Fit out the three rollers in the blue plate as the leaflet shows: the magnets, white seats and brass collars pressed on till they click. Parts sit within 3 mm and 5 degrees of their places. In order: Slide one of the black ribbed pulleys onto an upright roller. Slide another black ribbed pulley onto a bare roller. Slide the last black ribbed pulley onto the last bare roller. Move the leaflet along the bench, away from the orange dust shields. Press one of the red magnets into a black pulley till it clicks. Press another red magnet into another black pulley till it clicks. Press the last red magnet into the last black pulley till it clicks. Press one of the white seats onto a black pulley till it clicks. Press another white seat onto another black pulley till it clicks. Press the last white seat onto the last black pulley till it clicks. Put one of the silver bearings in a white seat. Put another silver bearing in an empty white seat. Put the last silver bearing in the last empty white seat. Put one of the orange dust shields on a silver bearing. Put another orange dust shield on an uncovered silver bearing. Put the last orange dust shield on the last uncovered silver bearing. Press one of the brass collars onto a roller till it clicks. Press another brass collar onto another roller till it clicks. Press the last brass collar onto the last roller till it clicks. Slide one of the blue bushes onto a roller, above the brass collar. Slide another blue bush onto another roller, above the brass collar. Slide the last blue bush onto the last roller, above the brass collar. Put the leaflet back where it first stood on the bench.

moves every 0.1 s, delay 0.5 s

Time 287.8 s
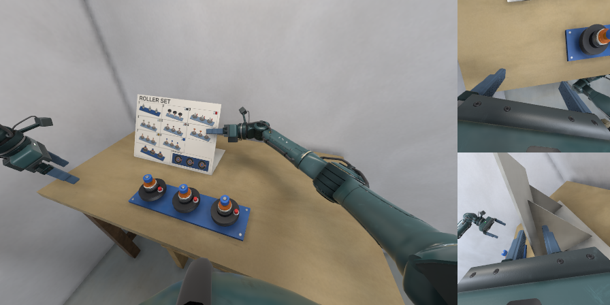C538 R480583392404515522527550582026e567573313 L372589338521594527578500438110e369532249

hold
R501496501
R503490500
R511483497
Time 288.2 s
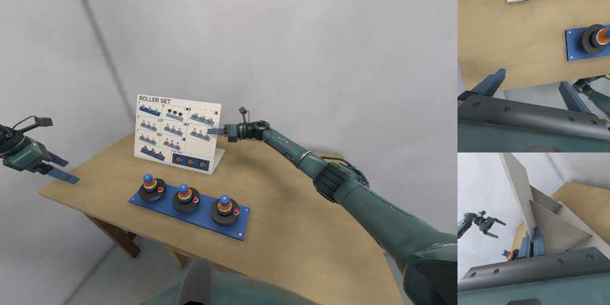C538 R480582392404515522527549583003e567573313 L372589338521594527578500438110e369532249

R520480493
R532484490
R539492487
R544498486e539503483
R545498486
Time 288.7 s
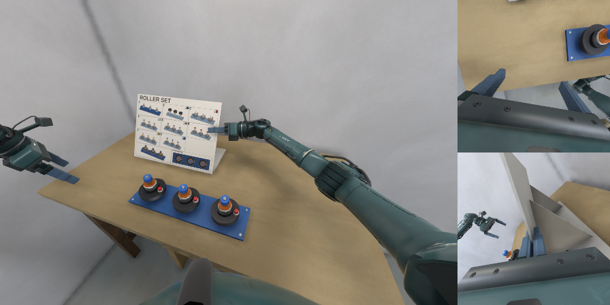C538 R482579391404517522528550582003e570571313 L372589338521594527578500438110e369532249

R545498486
R545499486
R545499485
R545498486
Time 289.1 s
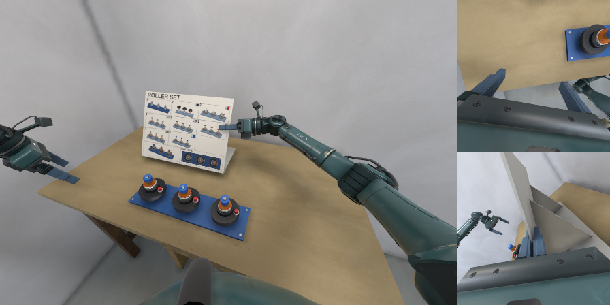C538 R499576385404517522528550582003e585572308 L372589338521594527578500438110e369533249

R544499486
R544499486
R545499486501501502500
R545499486
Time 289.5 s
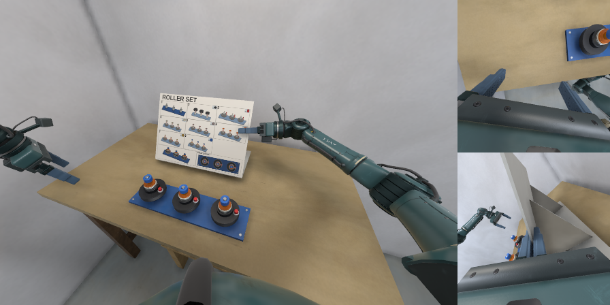C538 R516576380404517522528550582003e599571300 L372589338521594527578500438110e369532249

R545500486
R545500486
R545499486
R545499486
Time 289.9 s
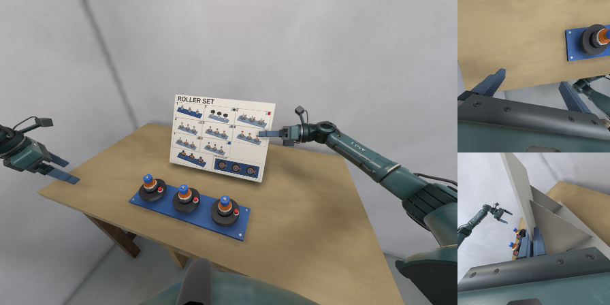C538 R534576374404516522527550582003e610570290 L372589338521594527578500438110e369532249

R545499486
R545499486
R544499486e512487485
R545500486
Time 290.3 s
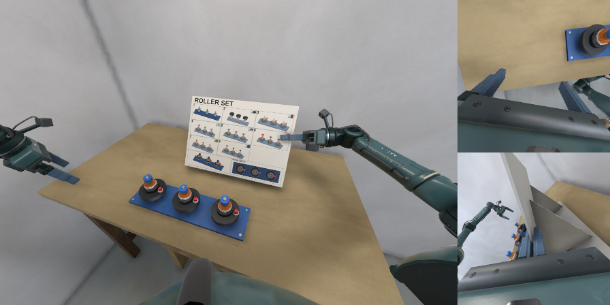C538 R553576368404516522528550582003e618567282 L372589338521594527578500438110e369532249

R544500486
R543500487
R539502488
R533505490
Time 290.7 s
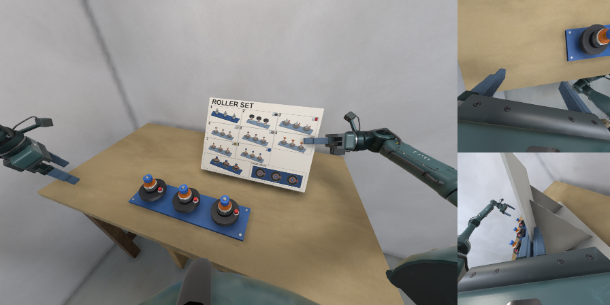C538 R572576361404516522527550582003e623562275 L372589338521594527578500438110e369532249

R522511493
R513515496500501501500
R505515498
R502510499
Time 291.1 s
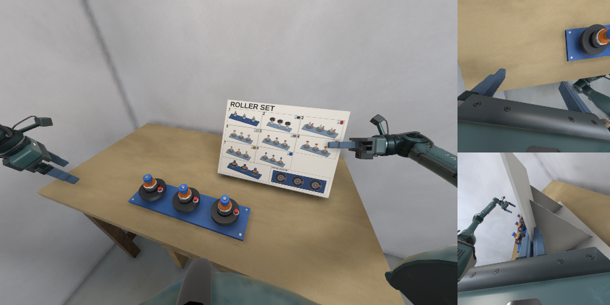C538 R589576356404516522527550582003e626559271 L372589338521594527578500438110e369532249

R500506500
hold
hold
R499503500499500500533
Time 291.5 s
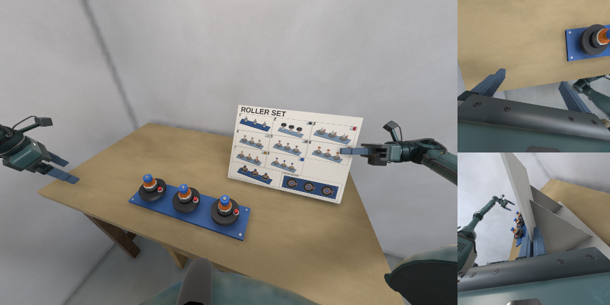C538 R596581354404516523528550582003e625560271 L372589338521594527578500438110e369532249

hold
hold
hold
hold
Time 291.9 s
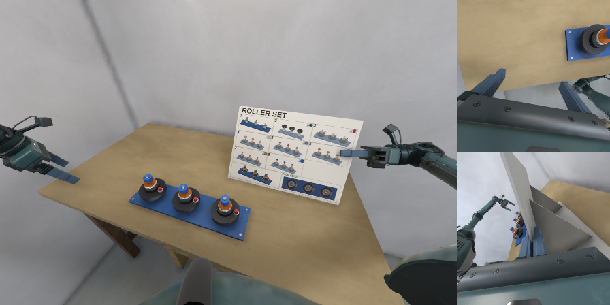C538 R596582354404515523528549583003e625561271 L372589338521594527578500438110e369532249

hold
hold
hold
R506499499
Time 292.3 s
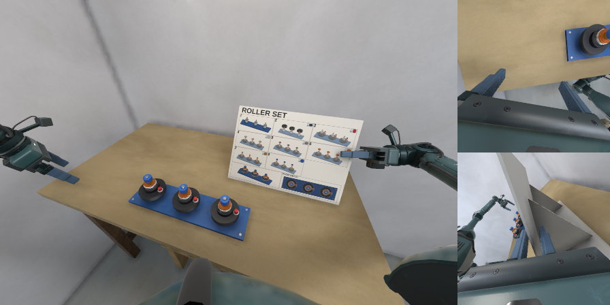C538 R596582354404515523528550582032e625561271 L372589338521594527578500438110e369532249

R513498497
R523497495
R531496492
R533494488
R529493483500500500540
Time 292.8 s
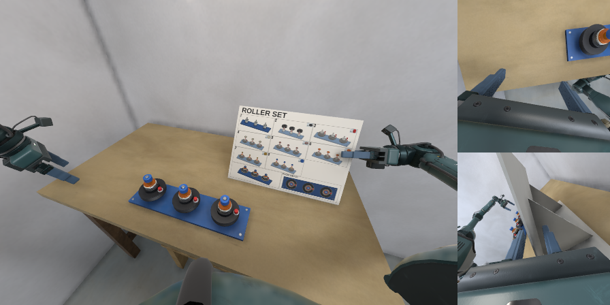C538 R597582353404515523528550582036e625561271 L372589338521594527578500438110e369532249

R519493474500500500540
R509492465500500500540
R501491462500500500540
R499492465500500500540
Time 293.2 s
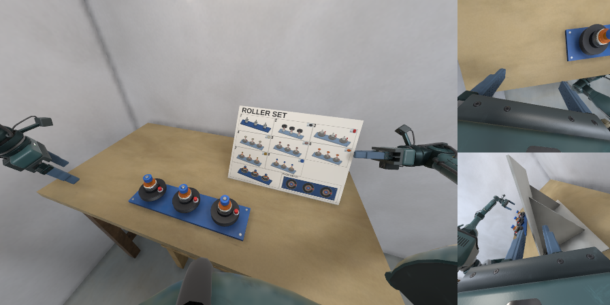C538 R608581350404515523528550582036e624560273 L372589338521594527578500438110e369532249

R498494472500500500540
R499495478500500500535
R500497484
R500498489
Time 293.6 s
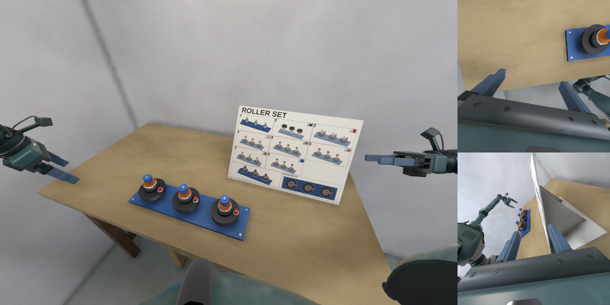C538 R613577337404515523528550582066e630549262 L372589338521594527578500438110e369532249

hold
R500500498
hold
hold
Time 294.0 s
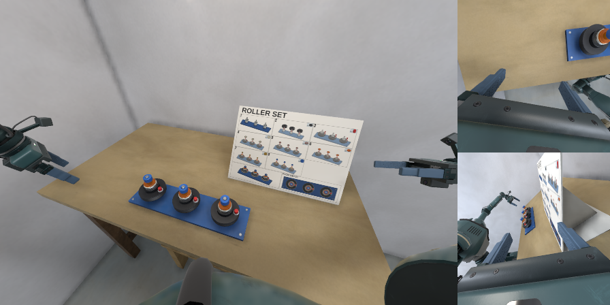C538 R613575328404515524528550582102e631534257 L372589338521594527578500438110e369532249

hold
hold
hold
hold
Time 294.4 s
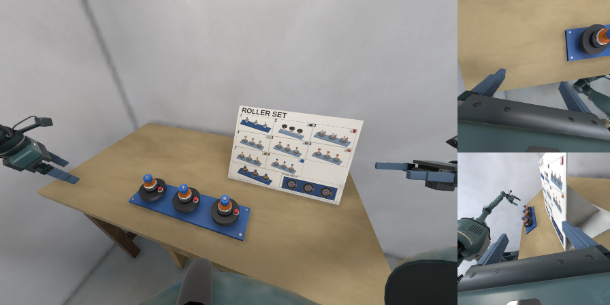C538 R612575326404515524528550582110e631532256 L372589338521594527578500438110e369532249

hold
hold
hold
hold
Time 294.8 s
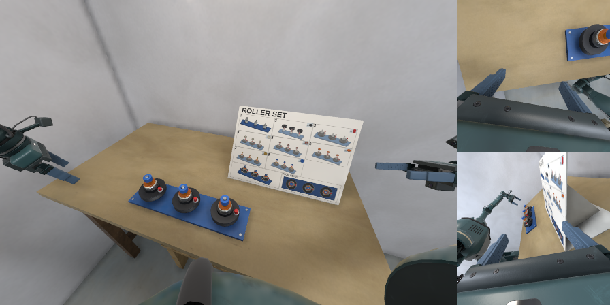C538 R612575326404515523528550582110e631532256 L372589338521594527578500438110e369532249

hold
hold
hold
hold
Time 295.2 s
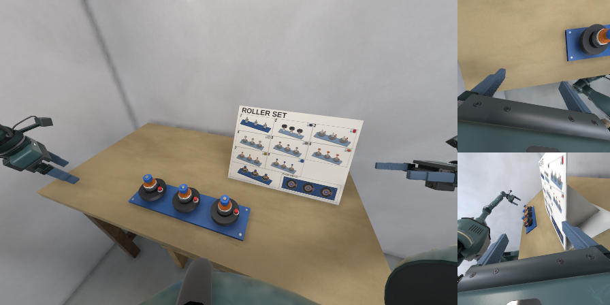C538 R612575326404515523528550582110e631532256 L372589338521594527578500438110e369532249

done
